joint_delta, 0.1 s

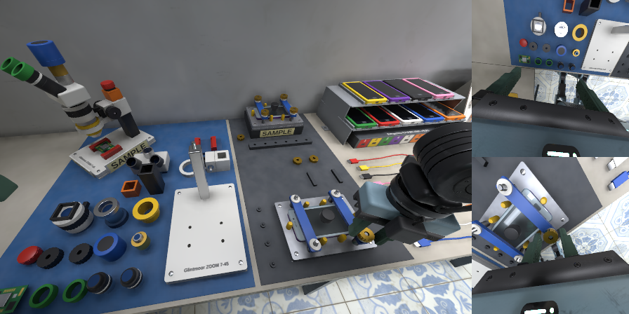R joints 132 68 -95 140 -85 89 -86, 355 -266 59, 0 1 -100, -38 -93 -1, 36. L joints 159 67 -83 126 126 -112 68, 335 300 264, 1 1 -100, 0 -100 -1, 110. Torso joints 320. Base. Camera 223 -2 414, 71 -2 -71, -3 -100 0

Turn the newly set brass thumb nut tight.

R490502509502495501296479 L499501499501499501499500 B500500500
